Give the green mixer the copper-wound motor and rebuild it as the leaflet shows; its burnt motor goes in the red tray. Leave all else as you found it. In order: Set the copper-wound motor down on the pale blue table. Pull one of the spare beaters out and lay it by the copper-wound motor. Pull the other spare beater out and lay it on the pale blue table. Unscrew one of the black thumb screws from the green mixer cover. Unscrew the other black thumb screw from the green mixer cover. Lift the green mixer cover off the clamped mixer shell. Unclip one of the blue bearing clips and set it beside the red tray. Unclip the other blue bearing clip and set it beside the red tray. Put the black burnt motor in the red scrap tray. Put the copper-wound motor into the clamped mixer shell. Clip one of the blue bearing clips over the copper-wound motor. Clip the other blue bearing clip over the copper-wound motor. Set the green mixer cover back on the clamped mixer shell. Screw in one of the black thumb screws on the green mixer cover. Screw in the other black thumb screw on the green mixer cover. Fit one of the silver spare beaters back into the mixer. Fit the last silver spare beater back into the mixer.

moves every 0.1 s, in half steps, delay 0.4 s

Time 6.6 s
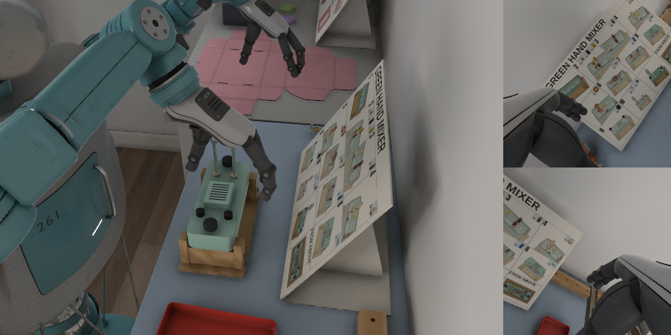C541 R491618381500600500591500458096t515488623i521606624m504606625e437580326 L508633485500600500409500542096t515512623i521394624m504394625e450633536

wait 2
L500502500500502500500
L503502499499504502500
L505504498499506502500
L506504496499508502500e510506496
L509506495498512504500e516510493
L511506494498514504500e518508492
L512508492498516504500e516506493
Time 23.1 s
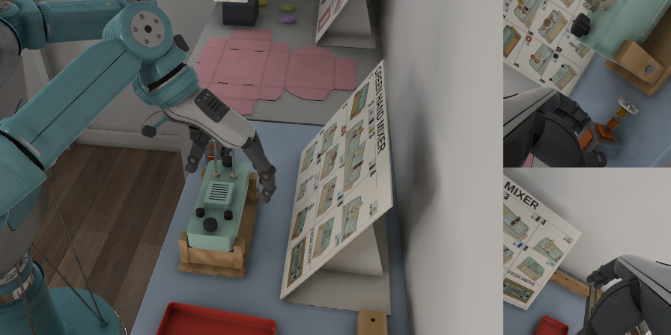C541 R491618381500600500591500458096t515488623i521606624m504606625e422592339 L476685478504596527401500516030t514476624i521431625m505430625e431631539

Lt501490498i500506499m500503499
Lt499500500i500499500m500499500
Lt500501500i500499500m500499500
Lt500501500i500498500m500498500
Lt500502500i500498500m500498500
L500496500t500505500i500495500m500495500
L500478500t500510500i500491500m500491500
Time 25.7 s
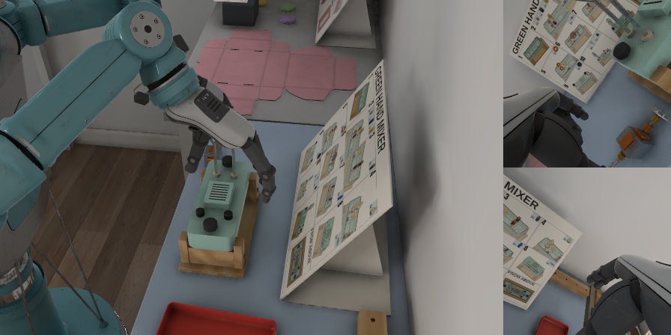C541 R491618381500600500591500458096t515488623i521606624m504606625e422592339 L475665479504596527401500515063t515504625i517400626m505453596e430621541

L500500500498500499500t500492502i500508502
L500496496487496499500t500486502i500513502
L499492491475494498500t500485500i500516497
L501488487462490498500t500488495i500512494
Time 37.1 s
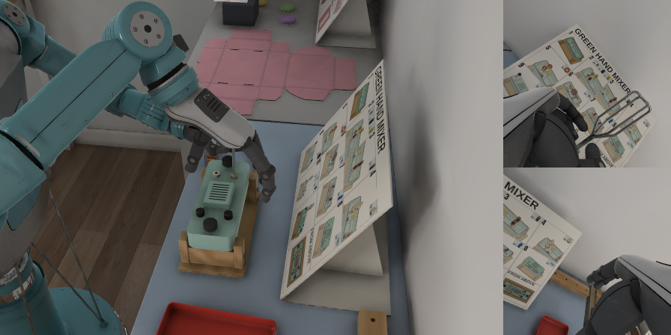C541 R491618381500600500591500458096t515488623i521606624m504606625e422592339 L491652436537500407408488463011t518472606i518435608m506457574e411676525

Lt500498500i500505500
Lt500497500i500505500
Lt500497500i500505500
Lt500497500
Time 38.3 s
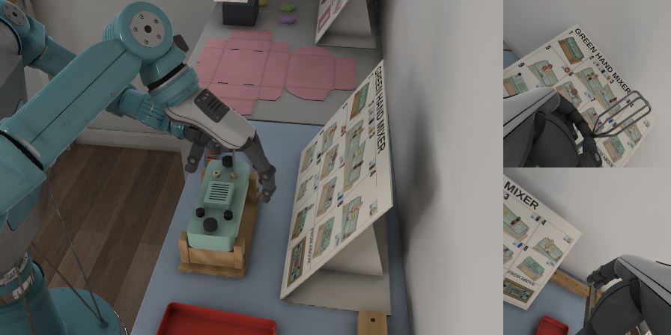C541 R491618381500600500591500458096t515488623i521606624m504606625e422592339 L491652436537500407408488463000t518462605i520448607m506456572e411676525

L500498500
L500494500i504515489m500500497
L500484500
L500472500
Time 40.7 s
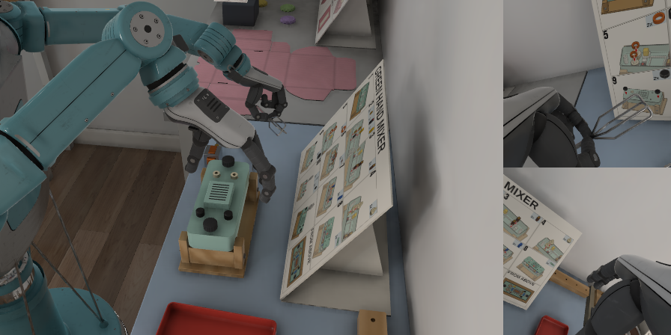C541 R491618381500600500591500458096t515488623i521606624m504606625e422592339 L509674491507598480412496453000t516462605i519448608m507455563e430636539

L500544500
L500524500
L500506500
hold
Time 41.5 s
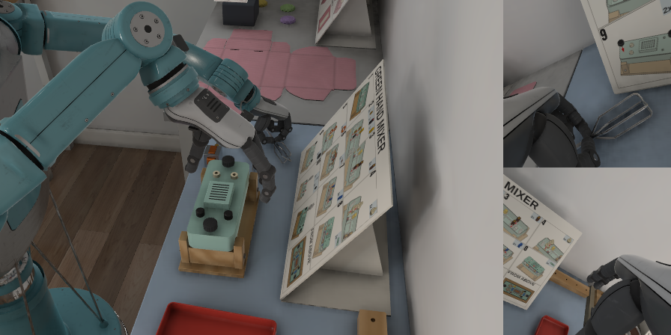C541 R491618381500600500591500458096t515488623i521606624m504606625e422592339 L512693496503600492412499453000t516462605i519448608m507455563e431642534

Lt500502500i500499500
Lt500502500i500498500
L500496500t500503500i499498500
L500480500t501507500i499491499m500501503
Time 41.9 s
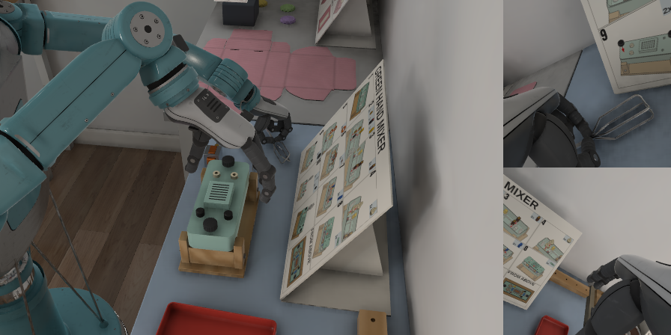C541 R491618381500600500591500458096t515488623i521606624m504606625e422592339 L512693496503600492412499453000t516462606i519448608m507455563e431642534

L500458500t501510501i499488499m500501507
L500438500t501507502i499490500m500502507
L500428500502500501500t500502500m500500506e509460504
L500436500m500500504
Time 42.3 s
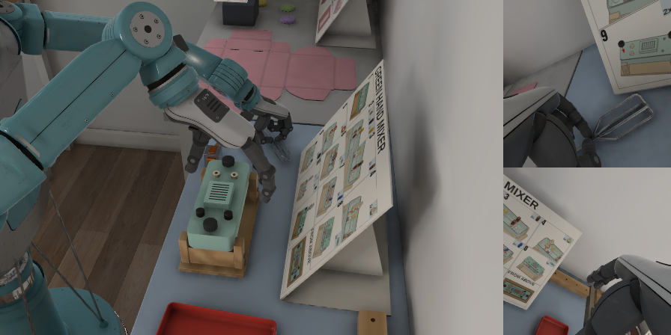C541 R491618381500600500591500458096t515488623i521606624m504606625e422592339 L512693496503600492412499453000t516465606i519446608m507455563e431641534

L500454500m500499503
L500478500
hold
hold
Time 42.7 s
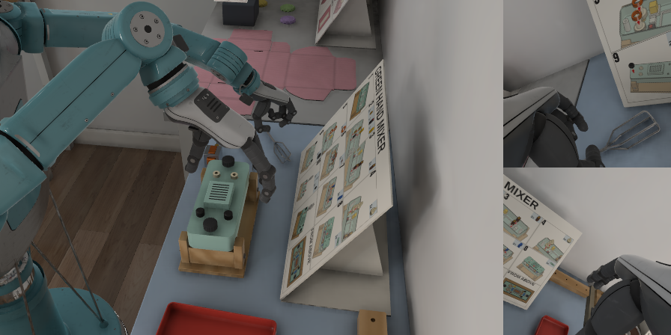C541 R491618381500600500591500458096t515488623i521606624m504606625e422592339 L512681496503600492412499452013t517473607i518434608m507457571e432636535

Lm500500501
hold
R499500502502500501500
R498504504504500502500
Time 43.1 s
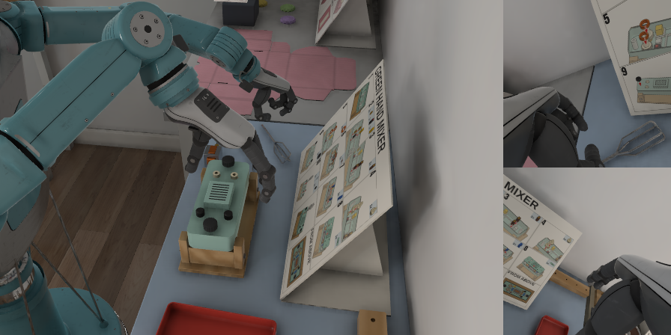C541 R491618381500600500591500458096t515488623i521606624m504606625e422592339 L512675496503600492412499452012t517472606i518433608m507456574e432633535

R494508509509502504500
R492512514515504506500e497500497
R490514520521506506500e495496496
R487516527527508509500e494500493
R481520531532508513500e497506492
R479520537534510516500e495504491
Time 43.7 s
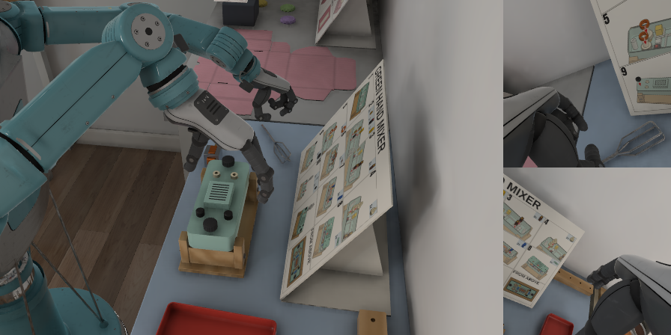C541 R490619382498600505590504457096t515488623i521606624m504606625e422593338 L512675496503600492412499452012t517472606i518433608m507456574e432633535

R475518540540514518500e493502491
R471516544545518522500e492506488
R468510547549522528500e494508489
R466504551552526532500e492506488
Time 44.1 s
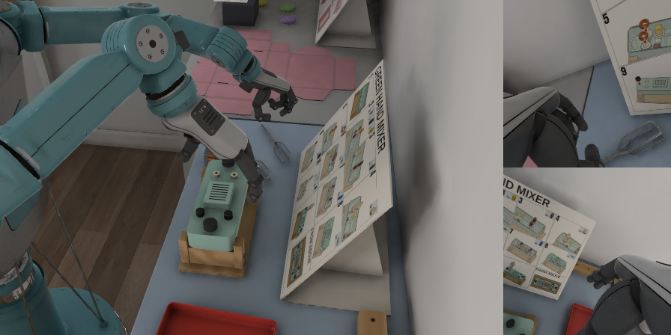C541 R486623389491596525587520455096t515488623i521606624m504606625e421593337 L512675496503600492412499452012t517472606i518433608m507456574e432633535

R466496553556530538500e489508485
R465486555558534543500e489508485
R466478551560538550500e489508485
R470468548559542556500e487508484
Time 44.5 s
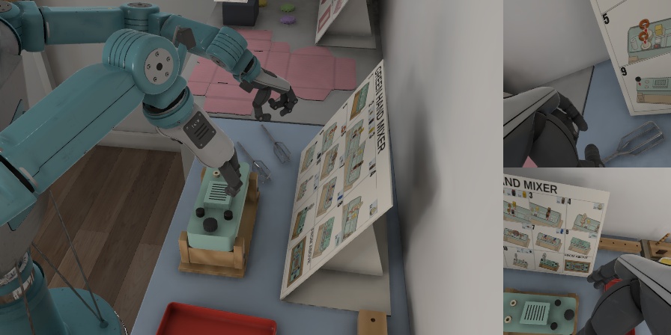C541 R480625400481580557574550454096t515488623i521606624m504606625e419594335 L512675496503600492412499452012t517472606i518433608m507456574e432633535

R476458542561544563500e489510485
R486448535561546568500e486514481
R494442526562546577500e484514481
R502438516561546585500e485510483
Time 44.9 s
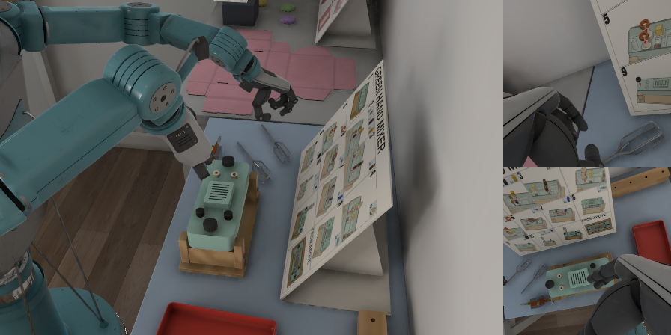C541 R472620413481541589540586469096t515488623i521606624m504606625e417595332 L512675496503600492412499452012t517472606i518433608m507456574e432633535

R515432506563546590500e485510483
R529428499566546593500e487514484
R547424491569550597500e489518485
R562426484570552593500e488514487
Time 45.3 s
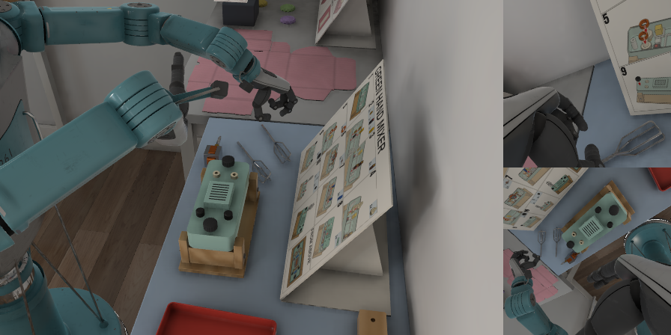C541 R471607420506493600484598508096t515488623i521606624m504606625e414597328 L512675496503600492412499452012t517472606i518433608m507456574e432633535

R567436479568552583500
R567454473560550576500
R561472466555546572500
R554492462553544571500
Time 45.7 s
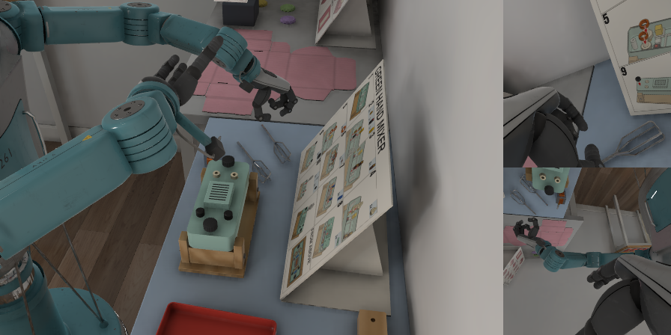C541 R480590419555469578441552562096t515488623i521606624m504606625e411600325 L512675496503600492412499452012t517472606i518433608m507456574e432633535

R545510458550542574500
R534528458545538574500
R524542458544538572500
R512556460542536573500
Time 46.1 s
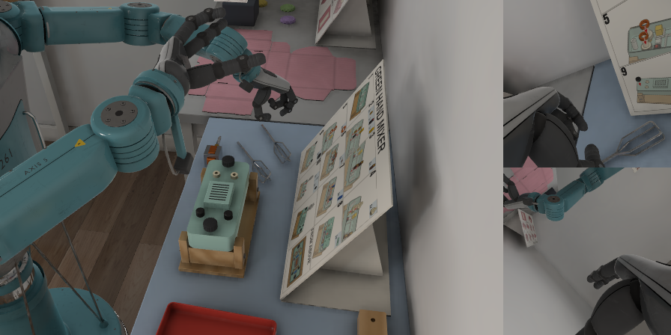C541 R495583411590486540458487590096t515488623i521606624m504606625e410602323 L512675496503600492412499452012t517472606i518433608m507456574e432633535

R501566461538536571500
R488570467532534569500
R475574471527532567500e496506494
R466574473524532564500e497510497
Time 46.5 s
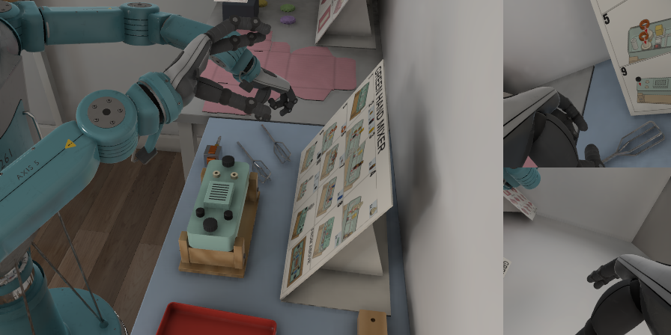C541 R502591401595529515504445583096t515488623i521606624m504606625e409605322 L512675496503600492412499452012t517472606i518433608m507456574e432633535

R459574475519532560500e497510497
R453568477516530556500e497506497
R448560479511526552500e498504499
R445554480508524549500e497506497
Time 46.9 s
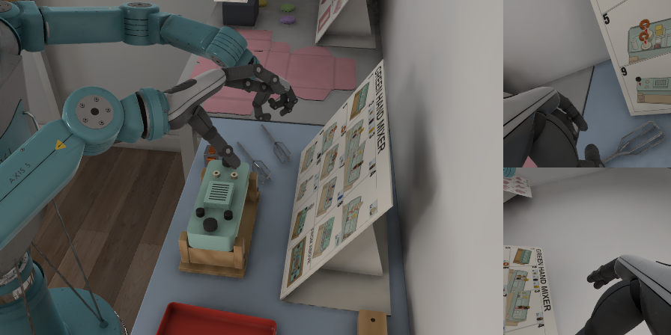C541 R498608394572570506552441562096t515488623i521606624m504606625e408606321 L512675496503600492412499452012t517472606i518433608m507456574e432633535

R445548482506524543500e495502496
R447542483502522538500e498502499
R450534484500518532500e500504500
R456530486499514530500
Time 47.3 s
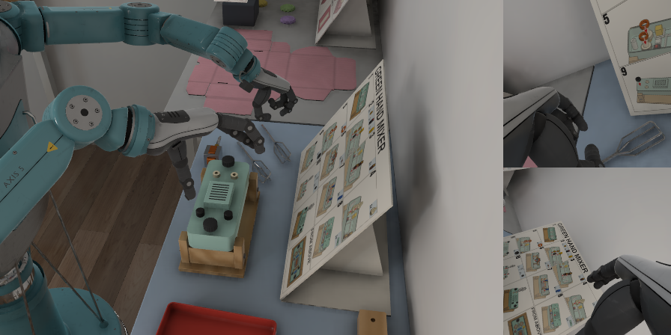C541 R486623389540592503583463542096t515488623i521606624m504606625e407608320 L512675496503600492412499452012t517472606i518433608m507456574e432633535

R464524488498512525500
R470516490499510519500
R475512492498508514500
R483508495498506510500
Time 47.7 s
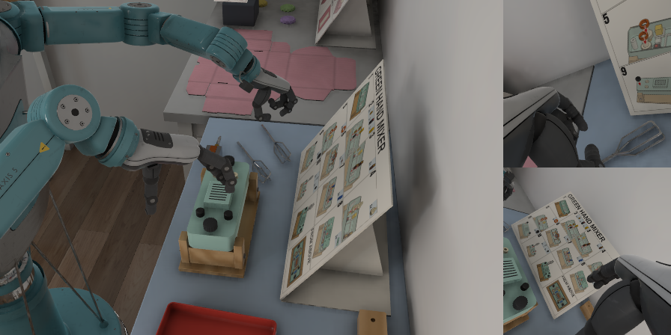C541 R474632385515599501595486528096t515488623i521606624m504606625e406609319 L512675496503600492412499452012t517472606i518433608m507456574e432633535

hold
R498500499
hold
R500500500
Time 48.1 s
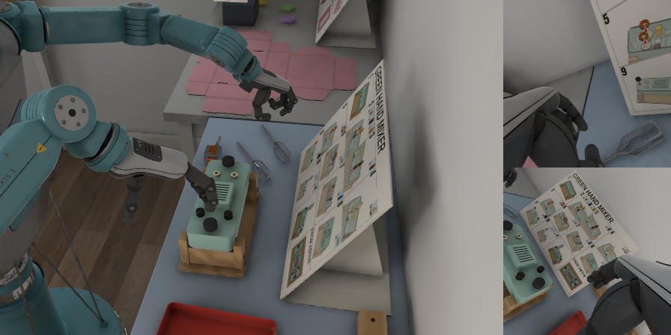C541 R467636383501600500598499521096t515488623i521606624m504606625e405609319 L512675496503600492412499452012t517472606i518433608m507456574e432633535

hold
Lt501500501
Lt501504506i499494507m499500506
Lt501516515i501481516m498492527
Lt501529516i504469515m499467545
Lt498532510i506471507m500445541
Lt499523502i505485501m502453522
Lt497512499i503493499m502469504
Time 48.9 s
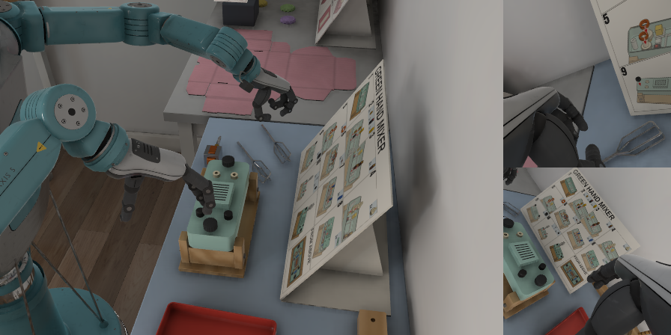C541 R467636383500600500598500520096t515488623i521606624m504606625e405609319 L512675496503600492412499452014t517474608i517432610m506457576e432633535

Lm501486499
hold
hold
hold
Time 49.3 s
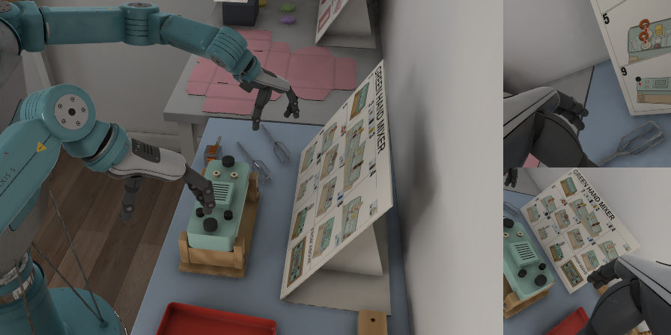C541 R467636383500600500598500520096t515488623i521606624m504606625e405609319 L512675496503600492412499452091t517508624i522397625m506407626e432633535

Ri501500500m501500500
Ri502500500m502500500
Ri502500500
hold
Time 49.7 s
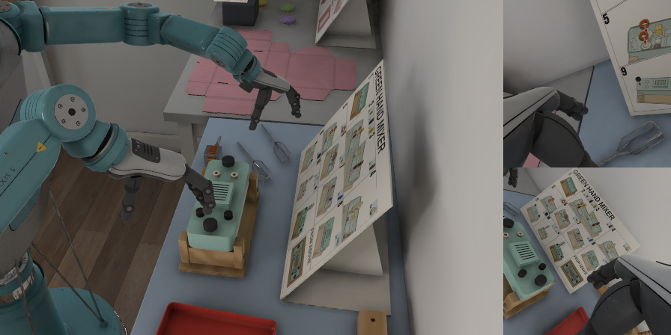C541 R467636383500600500598500520096t515488623i521606624m504606625e405609319 L512675496503600492412499452096t515512623i523394624m507394625e432633535

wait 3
R504506506502504501500t500503501i500493501m500496500 L495490491500504500500t500491502i500504501m500504500
R507512514502508501500t500509501i500488501m500490500 L492480484500510500500t500485502i500509501m500510500
R512516518500508500500t500511501i501486500m500488500 L489474478500512500500t500484501i500512501m500512500
R512518518500508500500t500512500i501488500m500488500 L488474476502514501500t500489500i500512500m500512500
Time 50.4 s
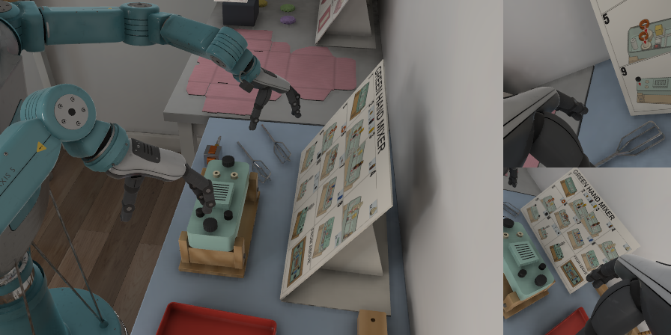C541 R467636383500600500598500520096t515488623i523606624m506606625e405609319 L512675496503600492412499452096t515512623i523394624m507394625e432633535

R513518520500510500500t500511500i500488500m500488500 L485470472502516501500t500490500i500511500m500512500
R513518520500512500500t500512500i500487500m500488500 L485464468502518501500t500488500i500511500m500512500
R514520523500512500500t500513500i500488500m501488500 L482462465503520499500t500487500i500511500m500512500
R516520524500512500500t500511500i500489500m501488500 L480464459503522499500t500489500i500511500m500512500
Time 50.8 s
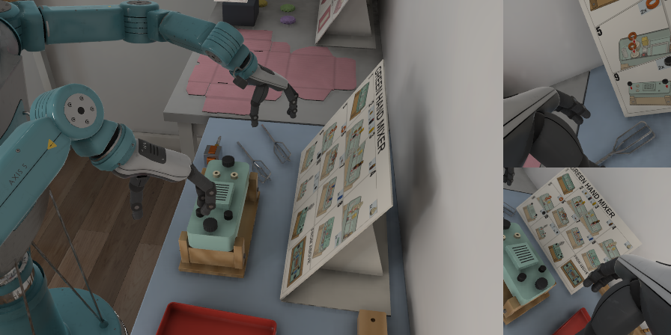C541 R469638386500600500599500516080t515498625i524591625m506595625e408609320 L510671492503600492409499459076t515497625i523406626m506405625e432632536

R515522526500512500500t500510500i500495500m500489500 L476464453502524501500t500492500i500511500m500511500
R515522526500512500500t500508500i500497500m500495500 L473466448502528501500t501494499i500504499m500504499
R517524526500512500500t500503500m500496500 L470472440502532501500t500501500i500502500m500502500e506480490
R517524526500514500500t500503500 L468476435502536501500t500498499i500503499m500502499
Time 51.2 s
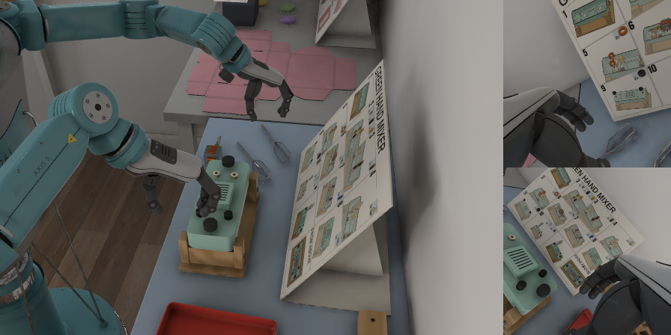C541 R471642391500600500600500507050t515513624i524575625m507580625e413609324 L506663485502600494404500472048t515483625i523420626m506420626e433629535

R517524526500514500500t500508498i499495499m500495498 L466484434503536499500t501486497i500509499m500509498
R516524524500512500500t500502500i500499500m500499500 L466490434503536499500t500499500i500501500m500501500
R513524520500510500500 L467494437502534501500t501490498i500505499m500505499
R510524517501508498500m500502501 L468494440502532501500t499507502i500497501m500497502
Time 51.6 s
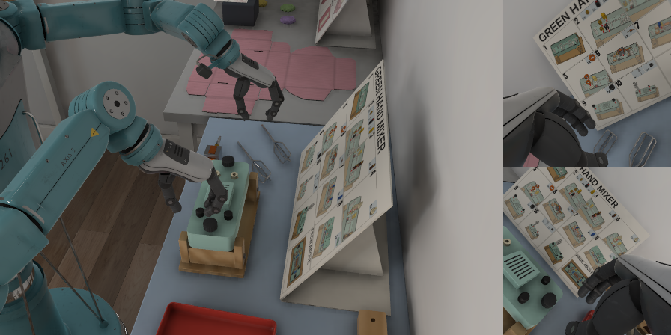C541 R475647396499600500600501498035t515521625i524571625m507571625e420610329 L501657474501600496400501493035t515478624i523427625m506427625e434626533

R507526514501506498500i500501500 L472494446502528501500m500498501
R506526511500504500500 L473498448503526499500t499507501
R506526507500504500500 L477506456503524499500t500503500
R503524503 L481516462502520501500
